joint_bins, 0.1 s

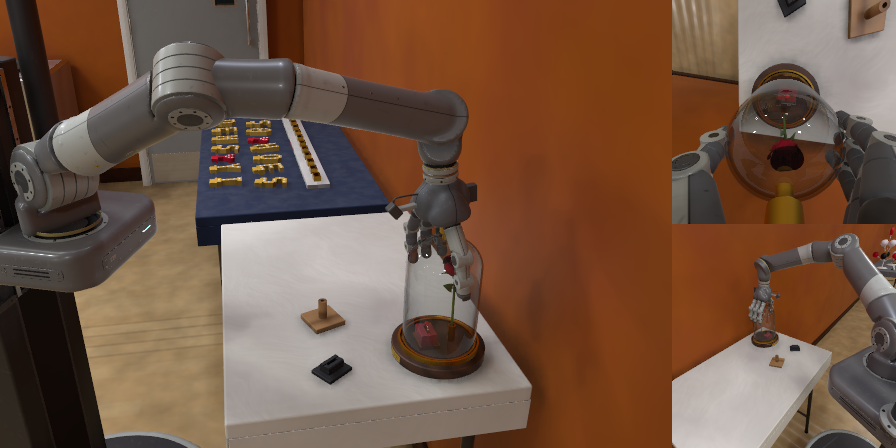R joints 24 58 58 72 -73 81 -108, 753 92 187, 10 4 -99, -47 88 -1, 133, tips 0 -77 176, 30 72 178, 0 79 178, -30 72 178. Torso joints 768. Camera 754 -898 725, -18 89 -42, 98 20 0

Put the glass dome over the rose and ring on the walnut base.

128 128 128 129 128 127 129 197 128 128 128 128 128 128 128 128 128 128 128 128 128
